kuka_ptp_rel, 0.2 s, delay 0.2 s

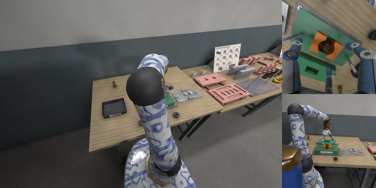R joints -42 21 -75 106 22 70 -129, 434 -124 117, 0 1 -100, 1 100 1, 115, tips 0 -84 147, 48 28 147, -49 28 147. Torso joints 429. Base. Head -18 46. Camera 17 126 605, 66 -21 -72, -31 -95 0

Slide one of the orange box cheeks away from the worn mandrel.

PTP_REL {A1 0.45, A2 1.40, A3 0.14, A4 0.98, A5 1.73, A6 -1.16, A7 -1.43}
GRIP(115.1)
